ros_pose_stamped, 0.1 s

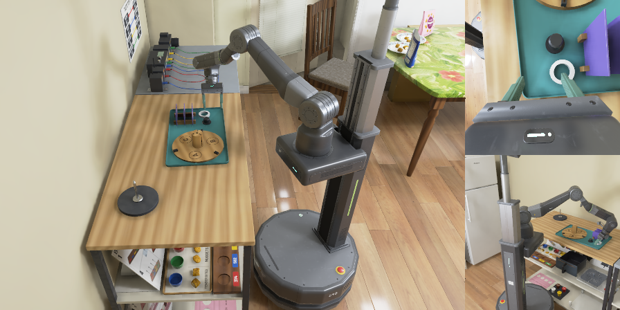R 306 -571 46, 13 40 -91, 95 -30 0, 76. Base. Camera 834 1045 1089, -29 -72 -63, -93 37 0
pose: {position: {x: 0.3056, y: -0.5707, z: 0.0457}, orientation: {x: -0.788, y: -0.576, z: -0.175, w: 0.128}}
gripper: {position: 0.0760}
base: {forward: 0.0000, left: 0.0000, turn_left: 0.000}

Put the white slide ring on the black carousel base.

pose: {position: {x: 0.3343, y: -0.5701, z: 0.0531}, orientation: {x: -0.851, y: -0.478, z: -0.192, w: 0.106}}
